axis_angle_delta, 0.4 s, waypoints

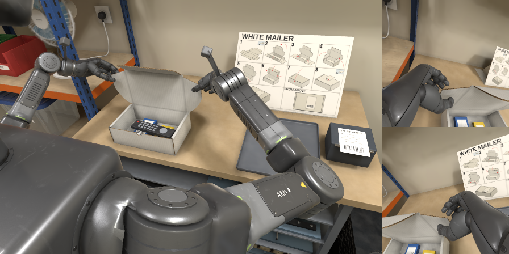R 608 -57 1047, 20 80 -57, 97 -24 1, 29, tips 15 25 124, 21 69 125, 4 69 125, -13 69 122, -27 71 109. L 610 282 1047, 18 -80 -57, -98 -22 0, 30, tips 15 -25 124, 21 -69 126, 4 -70 125, -13 -69 121, -28 -72 109. Base. Camera -103 -316 1470, 72 31 -62, 34 -94 -7

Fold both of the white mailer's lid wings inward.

right position: 0.1 1.2 -0.7; rotation: -0.25 -0.64 0.73 0.8; gripper: 2.7; thumb: 0.0 0.1 0.0; index: 0.0 -0.1 0.0; middle: 0.0 -0.2 0.0; ring: 0.0 -0.1 0.0; little: 0.0 -0.1 0.0
left position: -0.1 -1.0 -0.6; rotation: 0.26 -0.96 -0.05 0.6; gripper: 2.8; thumb: 0.0 -0.2 0.0; index: 0.0 0.3 0.0; middle: 0.0 0.2 0.0; ring: 0.0 0.2 0.0; little: 0.0 0.2 0.0
base: 0.0 0.0 0.0
